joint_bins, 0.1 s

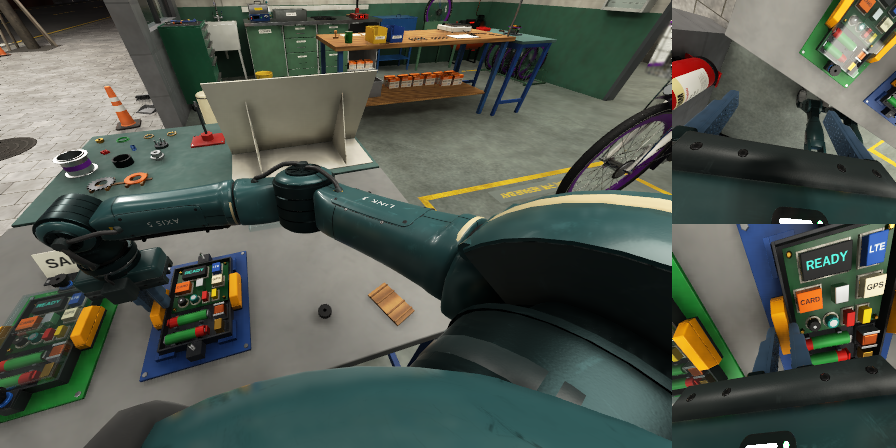R joints 77 -4 -84 63 -105 91 87, 487 82 44, 0 0 -100, -35 -94 0, 15. L joints -24 119 26 97 116 -86 19, 421 416 237, 0 0 -100, 0 -100 0, 110. Torso joints 397. Base. Head -37 44. Camera 95 -49 479, 58 -43 -69, -60 -80 0

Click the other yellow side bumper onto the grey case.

128 128 128 128 128 128 128 69 128 128 128 128 128 128 128 255 128 128 128 128 128 128
